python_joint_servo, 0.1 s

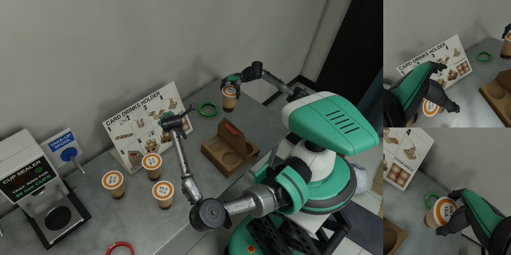R joints 80 28 -42 103 44 -104 45, 578 -104 227, 2 3 -100, 100 4 2, 82, tips 15 -1 125, 24 97 125, 6 95 126, -10 43 56, -22 42 51. L joints 148 73 -113 99 112 -68 22, 533 290 299, -6 -34 -94, -98 17 0, 96, tips 14 11 123, 26 -111 122, 4 -117 124, -13 -115 118, -31 -109 99. Torso joints 181. Base. Camera -88 791 1233, 47 -44 -76, -68 -74 1
right.servo_j([1.403, 0.490, -0.728, 1.802, 0.766, -1.823, 0.778])
right.gripper.move(0.082)
right.move_thumb(0.015, -0.001, 0.125)
right.move_index(0.024, 0.097, 0.125)
right.move_middle(0.006, 0.095, 0.126)
right.move_ring(-0.010, 0.043, 0.056)
right.move_little(-0.022, 0.042, 0.051)
left.servo_j([2.580, 1.282, -1.978, 1.725, 1.957, -1.182, 0.380])
left.gripper.move(0.096)
left.move_thumb(0.014, 0.011, 0.123)
left.move_index(0.026, -0.111, 0.122)
left.move_middle(0.004, -0.117, 0.124)
left.move_ring(-0.013, -0.115, 0.118)
left.move_little(-0.031, -0.109, 0.099)
torso.move(0.181)
base.move(0.000, 0.000, 0.000)

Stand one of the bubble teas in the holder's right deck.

right.servo_j([1.491, 0.502, -0.840, 1.908, 0.862, -1.869, 0.957])
right.gripper.move(0.067)
right.move_thumb(0.017, 0.021, 0.126)
right.move_index(0.023, 0.082, 0.126)
right.move_middle(0.006, 0.086, 0.125)
right.move_ring(-0.011, 0.043, 0.056)
left.servo_j([2.581, 1.284, -1.978, 1.727, 1.957, -1.182, 0.382])
left.move_thumb(0.015, 0.011, 0.122)
left.move_index(0.026, -0.112, 0.122)
left.move_middle(0.004, -0.116, 0.124)
left.move_little(-0.031, -0.110, 0.099)
